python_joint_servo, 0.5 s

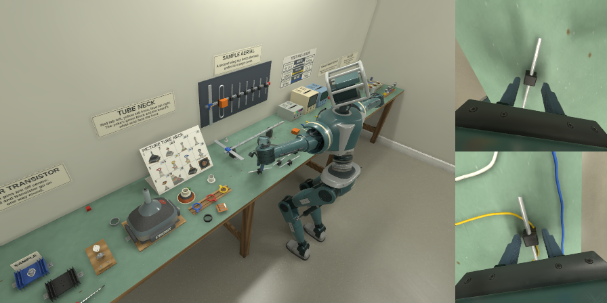R joints 80 100 -107 92 -88 63 -98, 273 -599 26, 0 1 -100, -100 3 0, 44. L joints 100 79 -124 130 -105 70 -63, 314 318 54, 1 0 -100, 90 -45 1, 44. Torso joints 352. Base. Camera -446 1325 1113, 58 -55 -60, -68 -74 1
right.servo_j([1.393, 1.754, -1.861, 1.600, -1.543, 1.107, -1.706])
right.gripper.move(0.044)
left.servo_j([1.737, 1.374, -2.163, 2.261, -1.833, 1.217, -1.108])
left.gripper.move(0.044)
torso.move(0.352)
base.move(0.000, 0.000, 0.000)

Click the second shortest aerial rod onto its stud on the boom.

right.gripper.move(0.016)
